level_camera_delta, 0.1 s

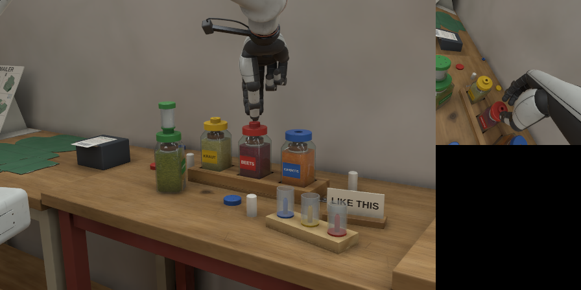R 79 201 1155, 1 100 9, 6 -9 99, 26, tips 21 43 177, 34 91 179, 9 90 178, -14 57 92, -31 56 81. Base. Camera 393, -1 24 97, 100 3 0

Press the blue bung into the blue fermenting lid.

R500500500500500500501t500499500i499501499m500501500r500500502l500500503 B500500500
